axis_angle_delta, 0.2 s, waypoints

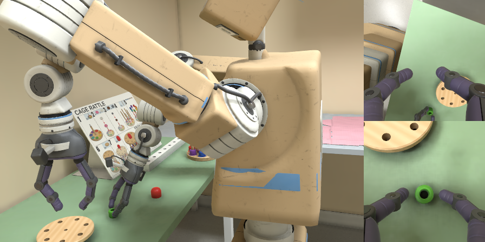R 438 60 28, 38 37 -85, 71 -71 0, 42, tips 0 -30 146, 0 29 146. L 328 334 201, 0 0 -100, 94 35 0, 32, tips 0 25 146, 0 -24 146. Base. Camera -117 777 495, 39 -89 -24, -92 -39 -7

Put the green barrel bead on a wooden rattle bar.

right position: 0.0 0.0 -0.7; rotation: 0.43 -0.90 -0.09 0.2; gripper: 4.2; thumb: 0.0 0.0 0.0; index: 0.0 0.0 0.0
left position: 0.0 0.0 0.0; gripper: 3.2; index: 0.0 0.0 0.0
base: 0.0 0.0 0.0
